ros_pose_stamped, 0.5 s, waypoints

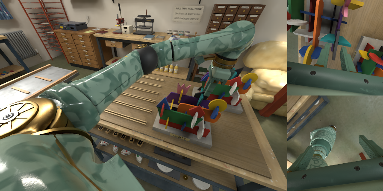R 354 -290 293, 0 0 -100, 0 -100 0, 110. L 574 139 223, -2 5 -100, 90 43 0, 26. Base. Head 46 41. Camera 118 61 522, 52 54 -66, 72 -69 0
right_pose: {position: {x: 0.3539, y: -0.2896, z: 0.2927}, orientation: {x: -1.000, y: 0.000, z: 0.000, w: 0.000}}
right_gripper: {position: 0.1100}
left_pose: {position: {x: 0.5742, y: 0.1392, z: 0.2234}, orientation: {x: -0.535, y: -0.844, z: -0.014, w: 0.022}}
left_gripper: {position: 0.0263}
base: {forward: 0.0000, left: 0.0000, turn_left: 0.000}
head: {pan: 0.803, tilt: 0.715}

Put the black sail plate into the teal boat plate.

right_pose: {position: {x: 0.3538, y: -0.2896, z: 0.2927}, orientation: {x: -1.000, y: 0.000, z: 0.000, w: 0.000}}
left_pose: {position: {x: 0.5676, y: 0.1555, z: 0.2803}, orientation: {x: -0.535, y: -0.844, z: -0.014, w: 0.022}}
base: {forward: 0.0001, left: 0.0000, turn_left: 0.000}
